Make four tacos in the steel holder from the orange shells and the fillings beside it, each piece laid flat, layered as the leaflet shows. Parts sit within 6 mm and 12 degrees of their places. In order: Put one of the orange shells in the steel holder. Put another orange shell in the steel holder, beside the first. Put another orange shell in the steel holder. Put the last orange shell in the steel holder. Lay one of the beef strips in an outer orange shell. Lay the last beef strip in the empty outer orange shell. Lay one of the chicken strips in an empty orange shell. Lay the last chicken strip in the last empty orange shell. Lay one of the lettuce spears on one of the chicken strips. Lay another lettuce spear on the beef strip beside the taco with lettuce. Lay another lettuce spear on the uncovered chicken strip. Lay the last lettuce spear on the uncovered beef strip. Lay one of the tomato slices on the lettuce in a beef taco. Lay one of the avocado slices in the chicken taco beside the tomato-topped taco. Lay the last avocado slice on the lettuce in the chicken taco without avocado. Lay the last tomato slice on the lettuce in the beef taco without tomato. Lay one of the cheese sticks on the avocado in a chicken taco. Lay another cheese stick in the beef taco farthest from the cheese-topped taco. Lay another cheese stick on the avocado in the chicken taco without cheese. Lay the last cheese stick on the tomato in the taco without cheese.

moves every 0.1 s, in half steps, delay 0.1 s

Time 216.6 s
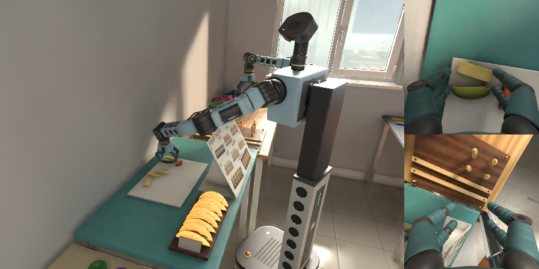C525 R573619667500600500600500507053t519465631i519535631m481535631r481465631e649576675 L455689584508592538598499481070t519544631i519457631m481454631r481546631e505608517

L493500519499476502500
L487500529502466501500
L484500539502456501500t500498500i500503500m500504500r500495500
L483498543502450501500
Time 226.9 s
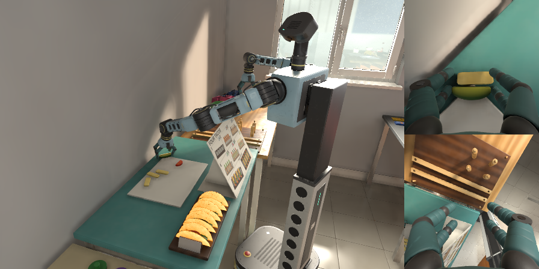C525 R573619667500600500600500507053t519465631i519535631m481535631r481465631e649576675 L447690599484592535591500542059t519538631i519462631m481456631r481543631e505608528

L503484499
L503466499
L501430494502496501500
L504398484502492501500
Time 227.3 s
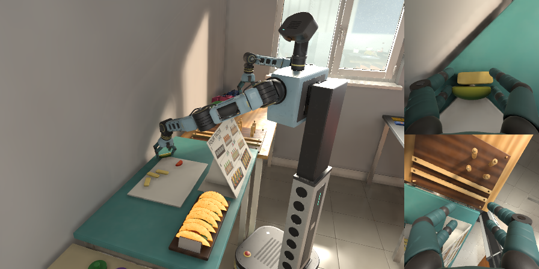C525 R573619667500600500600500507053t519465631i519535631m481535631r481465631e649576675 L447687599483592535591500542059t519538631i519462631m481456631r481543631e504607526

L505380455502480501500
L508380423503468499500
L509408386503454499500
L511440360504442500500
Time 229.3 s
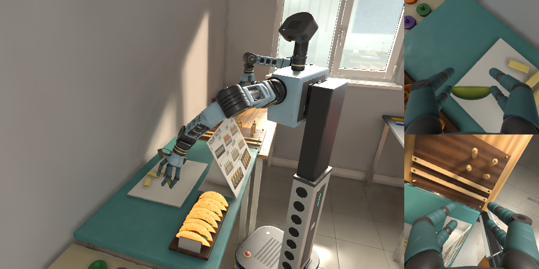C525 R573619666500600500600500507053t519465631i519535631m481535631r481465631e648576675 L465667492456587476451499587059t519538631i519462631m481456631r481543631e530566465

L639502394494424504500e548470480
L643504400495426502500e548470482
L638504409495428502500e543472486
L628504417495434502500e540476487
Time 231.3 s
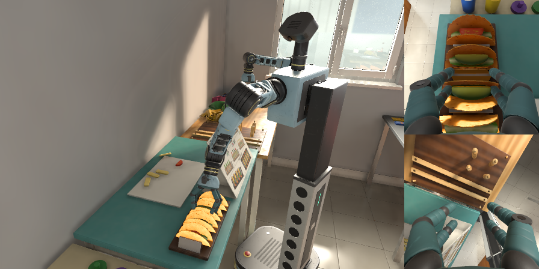C525 R573619666500600500600500507053t519465631i519535631m481535631r481465631e648576675 L503679464482584449406500534059t519538631i519462631m481456631r481543631e534566462

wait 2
Lr500496500
Lt500503500i500497500m500501500r500499500
Lt500508500i500492500m500497500r500504500
Lt500511500i500488500m500494500r500507500
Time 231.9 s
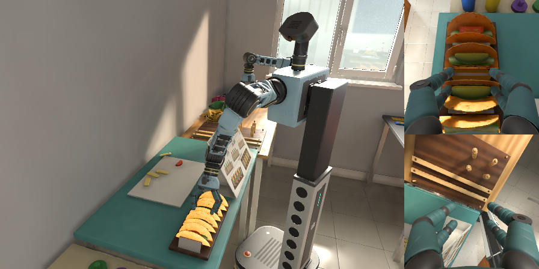C525 R573619666500600500600500507053t519465631i519535631m481535631r481465631e648576675 L503679464482584449406500534062t519540631i519461631m481456631r481543631e534566462

Lt500509500
hold
hold
hold
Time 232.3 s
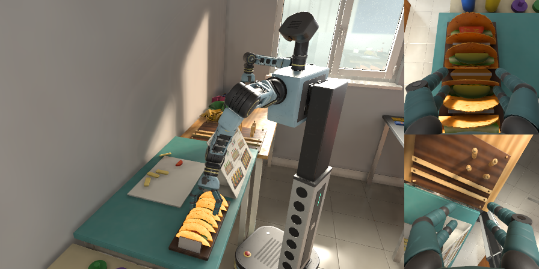C525 R573619666500600500600500507053t519465631i519535631m481535631r481465631e648576675 L503679464482584449406500534083t519550631i519451631m481450631r481550631e534566462

L503496499
L503484499
L500464500
L490430506500504500500
L472404519502512501500
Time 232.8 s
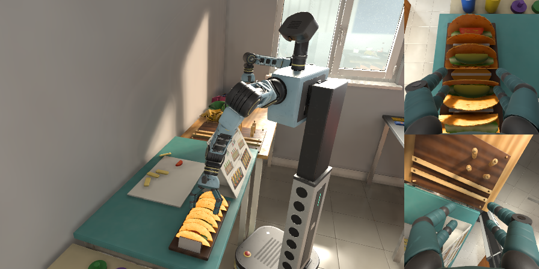C525 R573619666500600500600500507053t519465631i519535631m481535631r481465631e648576675 L503677464482584449406500534083t519550631i519450631m481450631r481550631e537563462

L435416543503528499500e531468496
L398446567504544497500e497500501
L371480587504554497500
L356498597506560496500
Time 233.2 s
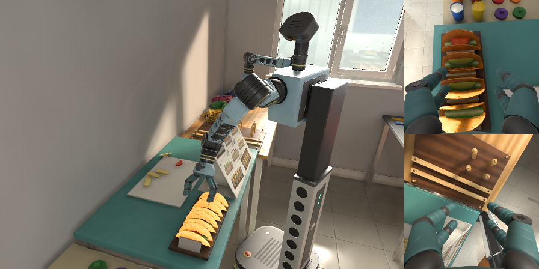C525 R574619667500600500600500507053t519465631i519535631m481535631r481465631e648576675 L493665471475585453412501548083t519550631i519450631m481450631r481550631e538560461

L354504605506562496500
L358506612506566496500
L376506625505568498500
L396506642505570498500
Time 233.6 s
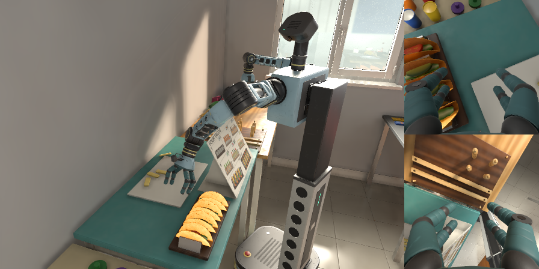C525 R573619666500600500600500507053t519465631i519535631m481535631r481465631e648576675 L470666487465587466432502574083t519550631i519450631m481450631r481550631e528568466

L428506659506572496500
L458506671505572496500
L488506678505570496500
L508506682503566495500
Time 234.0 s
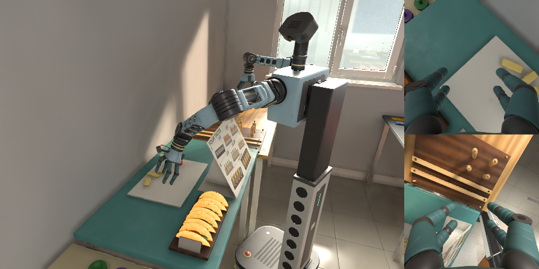C525 R573619666500600500600500507053t519465631i519535631m481535631r481465631e648576675 L458667511457589483464501593083t519550631i519450631m481450631r481550631e519576472

L522506682503564495500
L528506683503564495500
L529506681503564495500
L530506679501562494500
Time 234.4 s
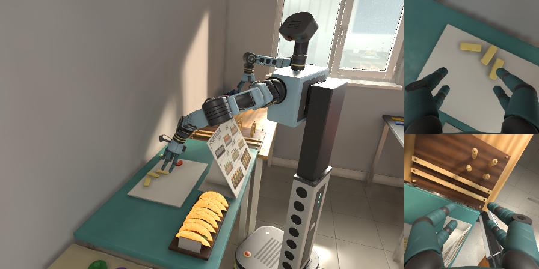C525 R573619666500600500600500507053t519465631i519535631m481535631r481465631e648576675 L460669540457590499498501600083t519550631i519450631m481450631r481550631e512585480

L529506672500560496500e455554589
L528504660500556496500e460544587
L525502627500544496500
L519500590501532498500
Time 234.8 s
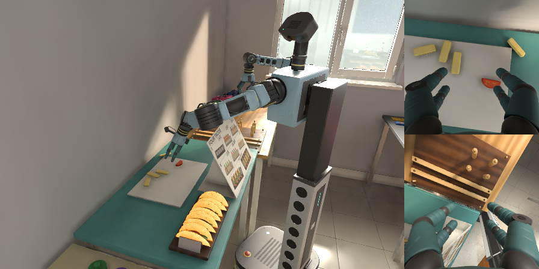C525 R573619667500600500600500507053t519465631i519535631m481535631r481465631e649576675 L464670567462592511530501595083t519550631i519450631m481450631r481550631e505592493

L512500551501518498500
hold
hold
hold
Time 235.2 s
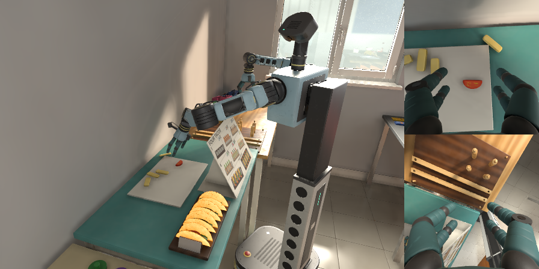C525 R573619667500600500600500507053t519465631i519535631m481535631r481465631e649576675 L466670576464592515540500592083t519550631i519450631m481450631r481550631e504594497

hold
L502512501t500495500i500504500m500506500r500494500
L502526501
L503550499t500495500i500504500m500506500
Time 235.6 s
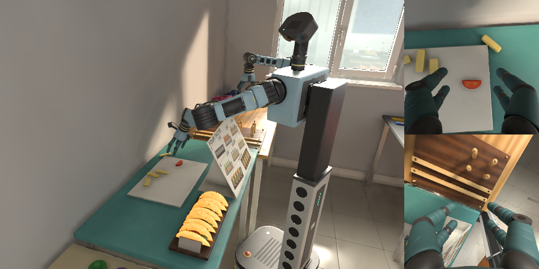C525 R573619667500600500600500507053t519465631i519535631m481535631r481465631e649576675 L466671576464592515540500592079t519547631i519452631m481453631r481547631e504595498

L503570499500502500500t500496500i500504500r500496500
L503578499t500492500i500512500m500512500r500488500
L503574499t500499500i500503500m500501500r500499500
L503560499t500501500r500501500
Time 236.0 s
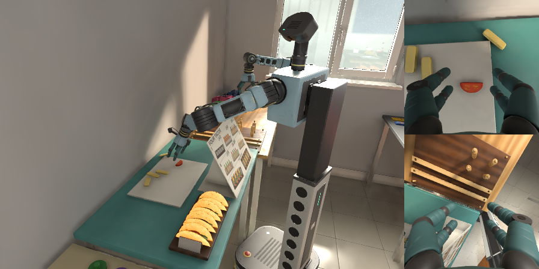C525 R573619667500600500600500507053t519465631i519535631m481535631r481465631e649576675 L466681576465592515540500591064t519540631i519460631m481461631r481539631e504599501

L503544499m500496500
L503526499
hold
hold
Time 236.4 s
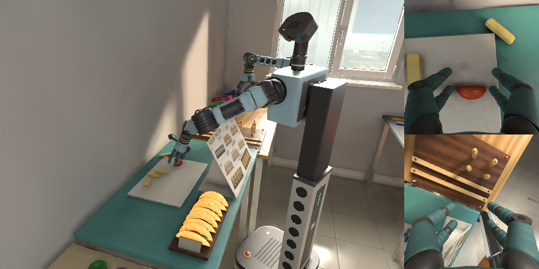C525 R573619667500600500600500507053t519465631i519535631m481535631r481465631e649576675 L466688576465592515541500591068t519543631i519458631m481458631r481542631e504601503

Lr500501500
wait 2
Lt500495500i500505500m500505500r500495500
L503498499
Lt500495500m500505500
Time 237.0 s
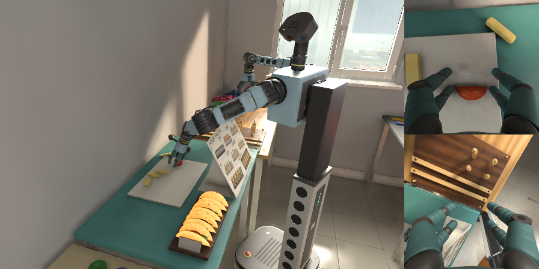C525 R573619667500600500600500507053t519465631i519535631m481535631r481465631e649576675 L466689576465592516541500591064t519540631i519460631m481459631r481541631e504602503

Lt500499500i500501500m500501500r500499500
Lt500498500i500504500m500504500r500496500
Lt500498500m500504500r500496500
Lr500496500
Lt500497500i500503500m500504500r500496500
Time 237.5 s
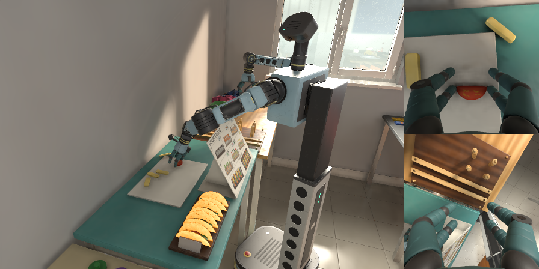C525 R573619667500600500600500507053t519465631i519535631m481535631r481465631e649576675 L466688576465592516541500591055t519536631i519465631m481464631r481537631e504601503

Lt500499500i500499500m500501500r500498500
Li500499500m500501500
Lt500496500i500504500r500499500
L502500492500494500500t500497500m500504500r500496500
L502500483501488503500
L504500466499476502500
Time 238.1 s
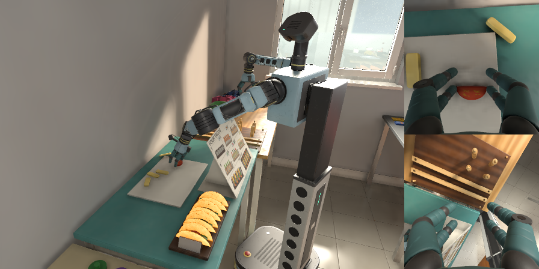C525 R573619667500600500600500507053t519465631i519535631m481535631r481465631e649576675 L466688575464592515539500592047t519532631i519469631m481464631r481536631e505601502

L505500451500464500500
L505500437500456500500
L504500430500450500500
L505500428500448500500
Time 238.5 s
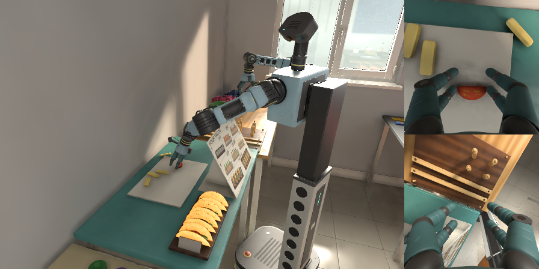C525 R573619667500600500600500507053t519465631i519535631m481535631r481465631e649576675 L466688567462592507519500598046t519532631i519470631m481465631r481536631e506600498

L506500427500448500500
L506500427500448500500
L506500427500448500500
L508500428498448499500
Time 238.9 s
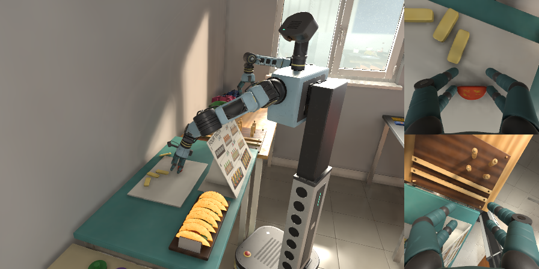C525 R573619667500600500600500507053t519465631i519535631m481535631r481465631e649576675 L467688556461592497491500600046t519532631i519470631m481465631r481536631e507599494

L508500428498446499500
L509500426498446499500
L509500429500446500500
L508500428499448502500
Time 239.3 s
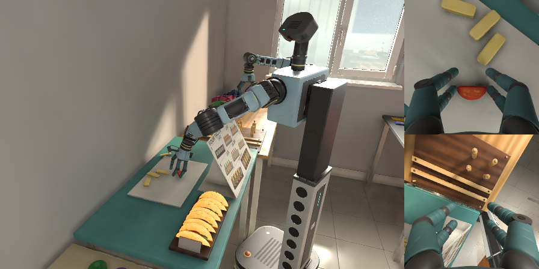C525 R573619667500600500600500507053t519465631i519535631m481535631r481465631e649576675 L468688544464592486463500593046t519532631i519470631m481465631r481536631e508597490

L509500429499448502500
L510500427498448499500
L510500427500448500500
L510500427498448499500
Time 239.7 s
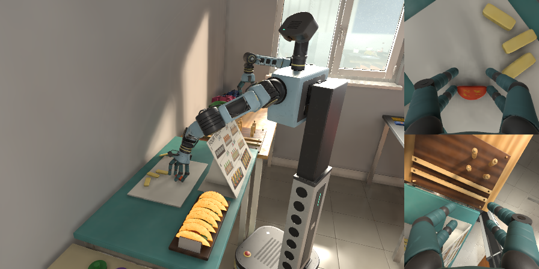C525 R573619667500600500600500507053t519465631i519535631m481535631r481465631e649576675 L470688533469592476439500579046t519532631i519470631m481465631r481536631e509595487

L509500429500448500500
L509500429500448500500
L511500429500448500500
L511500429498448499500
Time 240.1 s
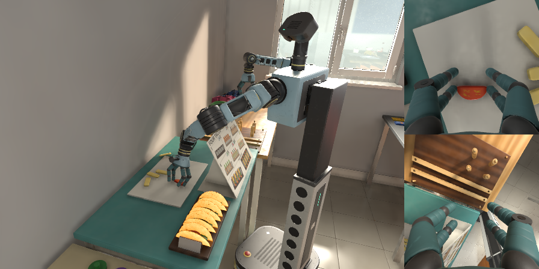C525 R573619667500600500600500507053t519465631i519535631m481535631r481465631e649576675 L471688522477592469419500559046t519532631i519470631m481465631r481536631e511592484

L510500431498448499500
L510500431498448499500
L512500432500448500500
L511500434500450500500
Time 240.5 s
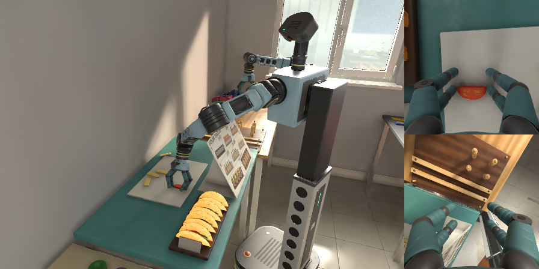C525 R573619667500600500600500507053t519465631i519535631m481535631r481465631e649576675 L473688511487592464406500534046t519532631i519470631m481465631r481536631e512589481

L511500434500450500500
L511500434498450499500
L512500437498450499500
L512500437498452499500
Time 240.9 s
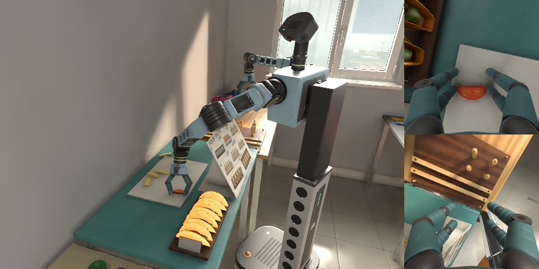C525 R573619667500600500600500507053t519465631i519535631m481535631r481465631e648576675 L475688501497592462400500508046t519532631i519470631m481465631r481536631e513587479

L512500437498452499500
L512500437500452500500
L511500438500452500500
L510500440500452500500
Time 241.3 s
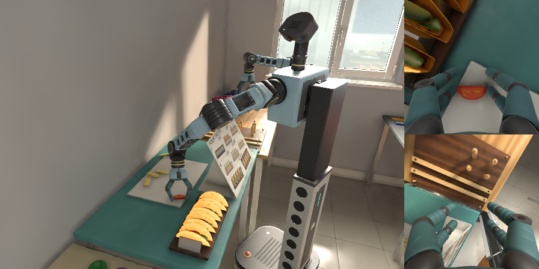C525 R573619667500600500600500507053t519465631i519535631m481535631r481465631e648576675 L476688492507592462402500482046t519532631i519470631m481465631r481536631e514584477

L508500444498456499500
L508500453498462499500
L507500463498472499500
hold
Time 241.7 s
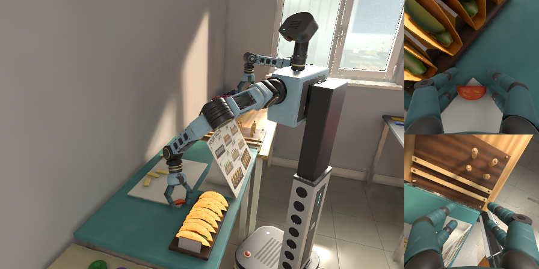C525 R573619666500600500600500507053t519465631i519535631m481535631r481465631e648576675 L478688484516592464408500461046t519532631i519470631m481464631r481536631e515583476

L504498488500492500500
hold
hold
L503500499
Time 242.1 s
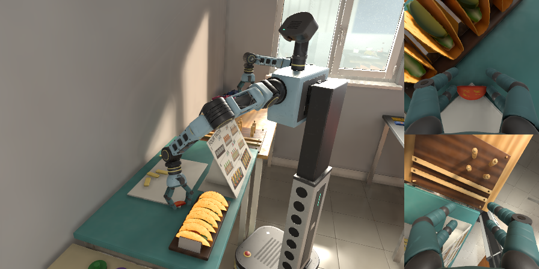C525 R573619666500600500600500507053t519465631i519535631m481535631r481465631e648576675 L478688483517592465409501458046t519532631i519470631m481464631r481536631e515583476

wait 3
L502502501
L502506501
L502510501
L503510499
L503510499
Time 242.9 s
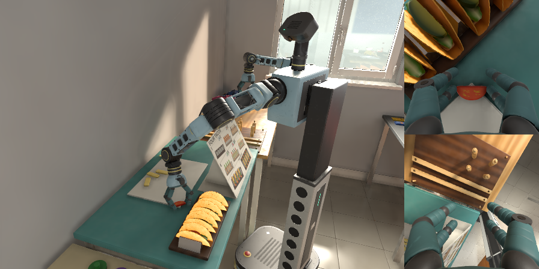C525 R573619667500600500600500507053t519465631i519535631m481535631r481465631e648576675 L478689483517592465409500458046t519532631i519470631m481464631r481536631e515583476

hold
hold
L503496499
L503486499
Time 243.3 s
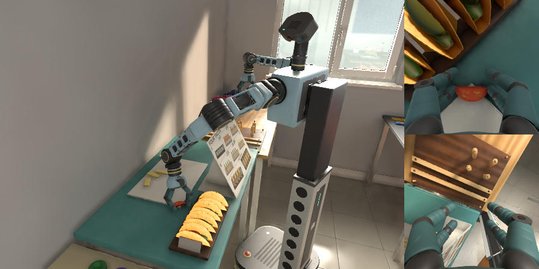C525 R573619666500600500600500507053t519465631i519535631m481535631r481465631e648576675 L478690483517592465409501458046t519532631i519470631m481464631r481537631e515584476

L502470501
L502442501
L502414501
L503390499e529442470
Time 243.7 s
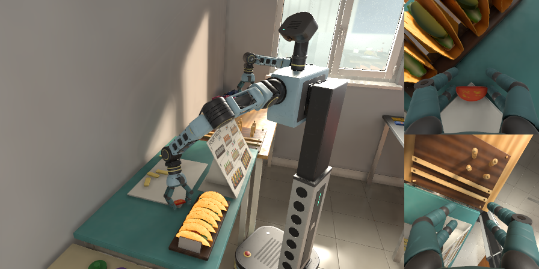C525 R573619666500600500600500507053t519465631i519535631m481535631r481465631e648576675 L478685483517592465409500458046t519532631i519470631m481464631r481537631e516579474

L503378499
L504376500
L505382498
L504402500
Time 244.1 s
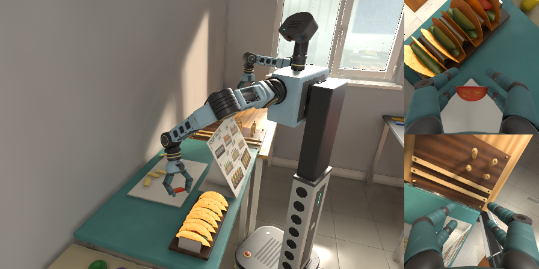C525 R573619666500600500600500507053t519465631i519535631m481535631r481465631e648576675 L478667483516592465409500458046t519532631i519470631m481464631r481537631e522569469

L503426499
L503456499
hold
hold
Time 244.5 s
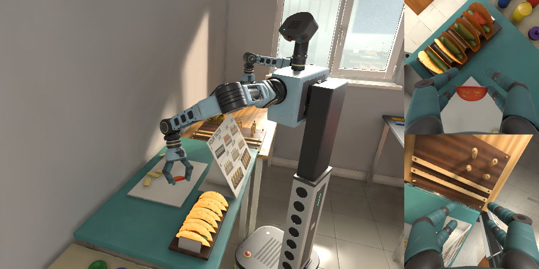C525 R573619666500600500600500507053t519465631i519535631m481535631r481465631e648576675 L478656483516592465409500458046t519532631i519470631m481464631r481537631e525566468

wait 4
L504498502
hold
hold
L516498499499508502500
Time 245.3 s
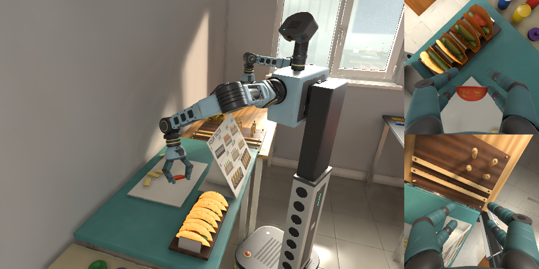C525 R573619666500600500600500507053t519465631i519535631m481535631r481465631e648576675 L478655483517592465409501458046t519532631i519470631m481464631r481537631e525566468

L530498498498518504500
L546500494497528505500
L556502492499534506500
L564508492499540506500
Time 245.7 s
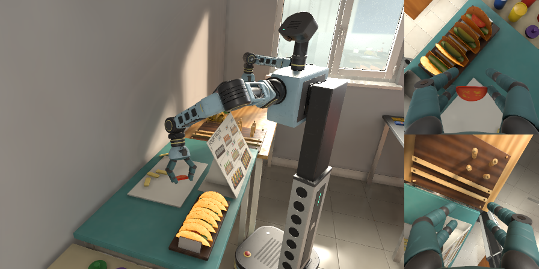C525 R573619666500600500600500507053t519465631i519535631m481535631r481465631e648576675 L483656482510592462405498469046t519532631i519470631m481464631r481537631e529561466

L569510492499544506500e542460488
L574516491499548506500e544460489
L576518492499548506500
L578524493498548508500
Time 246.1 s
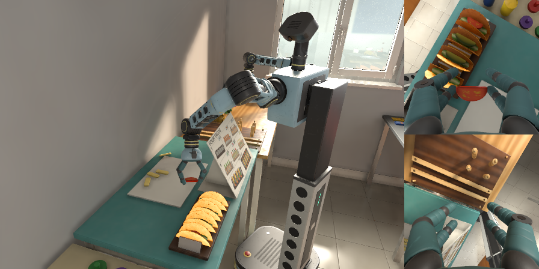C525 R573619666500600500600500507053t519465631i519535631m481535631r481465631e648576675 L493658480497592460400494493046t519532631i519470631m481464631r481537631e536555465

L577530494496546507500
L572536496494544508500
L566540498492540507500
L557540498490534506500
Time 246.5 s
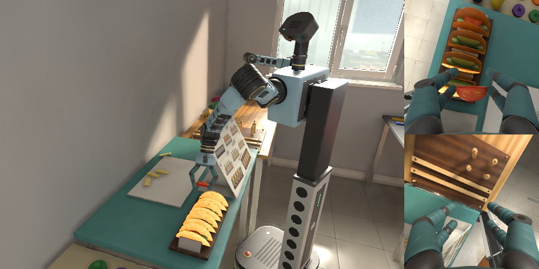C525 R573619667500600500600500507053t519465631i519535631m481535631r481465631e648576675 L504663479483590460402490518046t519532631i519470631m481464631r481537631e538552465

L547536499490528506500
L534524499
L521512499496510503500
L509504500
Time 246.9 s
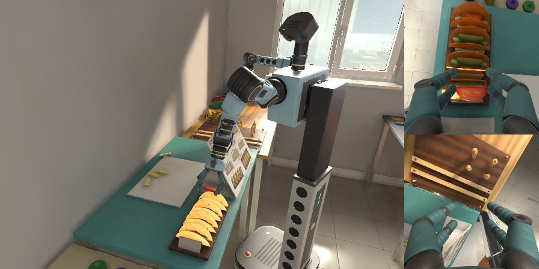C525 R573619666500600500600500507053t519465631i519535631m481535631r481465631e648576675 L509668479476588458405488530046t519532631i519470631m481464631r481537631e535554465

hold
hold
hold
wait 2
L503516499
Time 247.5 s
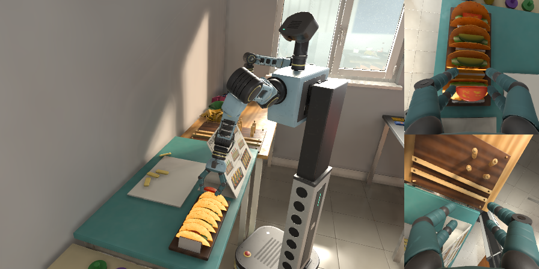C525 R573619667500600500600500507053t519465631i519535631m481535631r481465631e648576675 L510668479476588458405488530046t519532631i519470631m481464631r481537631e535554465

L503534499
L503544499
L502544501
L502536501
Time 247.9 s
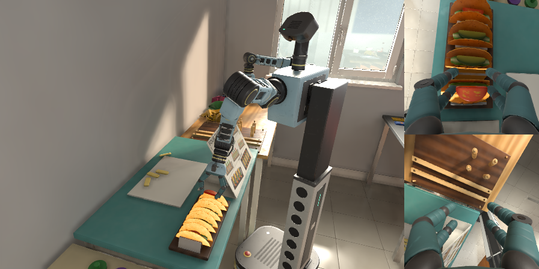C525 R573619667500600500600500507053t519465631i519535631m481535631r481465631e648576675 L510674479476588458405488530046t519532631i519470631m481464631r481537631e531559466

L502530501
L503522499
L503516499
hold
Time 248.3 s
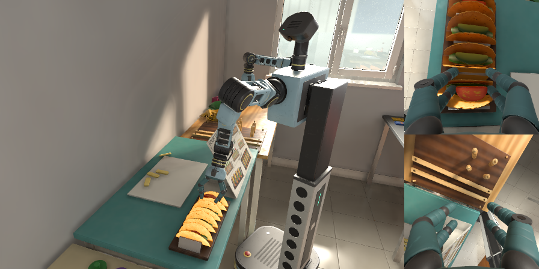C525 R573619666500600500600500507053t519465631i519535631m481535631r481465631e648576675 L509678479476588458405488530046t519532631i519470631m481464631r481537631e528563466

hold
hold
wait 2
Lt500502500i500498500m500502500r500498500
Lt500508500i500491500m500496500r500504500
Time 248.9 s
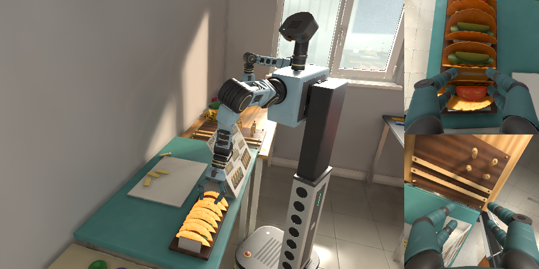C525 R573619666500600500600500507053t519465631i519535631m481535631r481465631e648576675 L510679479476588458405488530046t519532631i519469631m481464631r481537631e528563466

Lt500514500i500485500m500490500r500509500
Lt500514500i500485500m500489500r500510500
Lr500508500
hold
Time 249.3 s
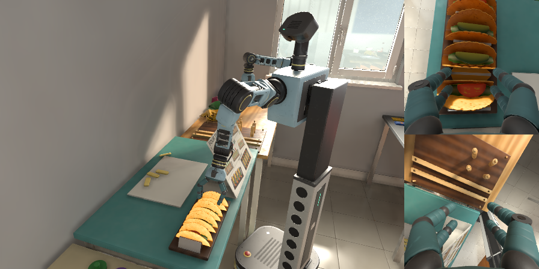C525 R573619666500600500600500507053t519465631i519535631m481535631r481465631e648576675 L509679479476588458405488530076t519547631i519454632m481454631r481546631e528563466

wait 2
L503490499
L503474499
L498442499500498500500
L489406499500496500500
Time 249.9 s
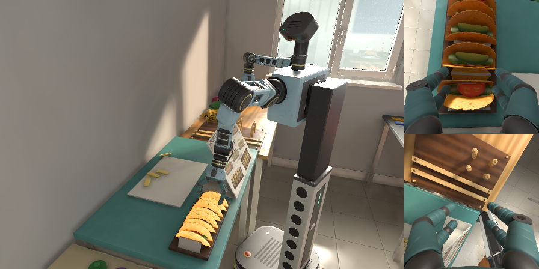C525 R573619666500600500600500507053t519465631i519535631m481535631r481465631e648576675 L510677479476588458405488530079t519548631i519453631m481452631r481548631e530561466

L455398495500482496500
L409414489500462491500e527472496
L363442486500444487500e484524501
L335464485502434483500e447566507
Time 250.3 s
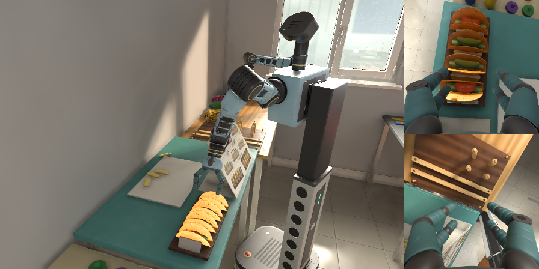C525 R574619667500600500600500507053t519465631i519535631m481535631r481465631e648576675 L502663478483588455402491519080t519548631i519452631m481452631r481548631e535554465

L323476495505432485500
L326480508508434488500
L354484544508456493500
L395486588506486496500
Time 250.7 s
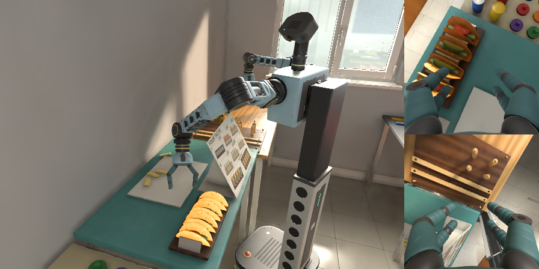C525 R573619666500600500600500507053t519465631i519535631m481535631r481465631e648576675 L474659477507589455401499484080t519548631i519452631m481452631r481548631e523568469

L447490630503520499500
L493492654501548503500
L526496666501564503500
L543498668501574503500
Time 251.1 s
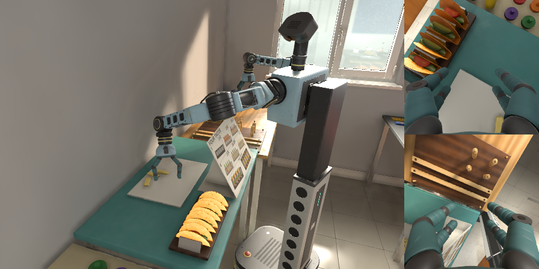C525 R573619667500600500600500507053t519465631i519535631m481535631r481465631e649576675 L465658496504590457400501492080t519548631i519452631m481452631r481548631e516577475

L547498668502576501500
L550498667502576501500
L549498669503576499500
L551500668503576499500
